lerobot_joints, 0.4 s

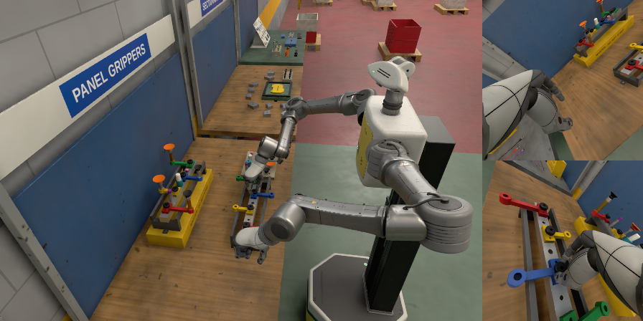R joints 60 42 -79 114 40 -51 44, 581 0 111, 0 0 -100, 63 78 0, 11, tips 16 33 134, 18 71 135, 7 48 68, -11 47 60. L joints 92 117 -101 121 95 -40 11, 502 551 333, 0 0 -100, -98 20 0, 26, tips 14 -21 134, 16 -80 136, 7 -47 80, -11 -44 71. Torso joints 844. Base. Camera 380 1150 1134, 18 -79 -58, -98 -18 -5
{"right_j1.pos": 59.8, "right_j2.pos": 42.0, "right_j3.pos": -79.4, "right_j4.pos": 113.9, "right_j5.pos": 40.1, "right_j6.pos": -51.4, "right_j7.pos": 44.5, "right_grip.pos": 10, "right_thumb_x.pos": 15.6, "right_thumb_y.pos": 32.6, "right_thumb_z.pos": 133.9, "right_index_x.pos": 17.6, "right_index_y.pos": 70.8, "right_index_z.pos": 135.3, "right_middle_x.pos": 7.3, "right_middle_y.pos": 48.2, "right_middle_z.pos": 68.0, "right_ring_x.pos": -10.7, "right_ring_y.pos": 46.8, "right_ring_z.pos": 60.3, "left_j1.pos": 92.2, "left_j2.pos": 117.1, "left_j3.pos": -100.7, "left_j4.pos": 121.1, "left_j5.pos": 94.9, "left_j6.pos": -40.2, "left_j7.pos": 10.7, "left_grip.pos": 25, "left_thumb_x.pos": 13.8, "left_thumb_y.pos": -21.2, "left_thumb_z.pos": 133.9, "left_index_x.pos": 16.4, "left_index_y.pos": -80.4, "left_index_z.pos": 135.6, "left_middle_x.pos": 6.8, "left_middle_y.pos": -46.8, "left_middle_z.pos": 79.8, "left_ring_x.pos": -10.9, "left_ring_y.pos": -43.7, "left_ring_z.pos": 71.4, "t1.pos": 844.4, "forward.pos": 0.0, "left.pos": 0.0, "turn_left.pos": 0.0}

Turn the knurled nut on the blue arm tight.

{"right_j1.pos": 54.2, "right_j2.pos": 35.1, "right_j3.pos": -75.5, "right_j4.pos": 115.5, "right_j5.pos": 24.3, "right_j6.pos": -75.7, "right_j7.pos": 73.6, "right_grip.pos": 0, "right_thumb_x.pos": 20.2, "right_thumb_y.pos": 72.4, "right_thumb_z.pos": 114.5, "right_index_x.pos": 24.0, "right_index_y.pos": 29.7, "right_index_z.pos": 115.1, "right_middle_x.pos": 7.3, "right_middle_y.pos": 48.0, "right_middle_z.pos": 67.7, "right_ring_x.pos": -10.7, "right_ring_y.pos": 46.9, "right_ring_z.pos": 60.3, "left_j1.pos": 92.2, "left_j2.pos": 117.0, "left_j3.pos": -100.7, "left_j4.pos": 121.0, "left_j5.pos": 94.9, "left_j6.pos": -40.3, "left_j7.pos": 10.7, "left_grip.pos": 25, "left_thumb_x.pos": 13.6, "left_thumb_y.pos": -20.8, "left_thumb_z.pos": 134.4, "left_index_x.pos": 15.8, "left_index_y.pos": -80.1, "left_index_z.pos": 135.6, "left_middle_x.pos": 6.8, "left_middle_y.pos": -46.6, "left_middle_z.pos": 79.8, "left_ring_x.pos": -10.9, "left_ring_y.pos": -43.9, "left_ring_z.pos": 71.0, "t1.pos": 843.9, "forward.pos": -0.1, "left.pos": 0.0, "turn_left.pos": 0.0}
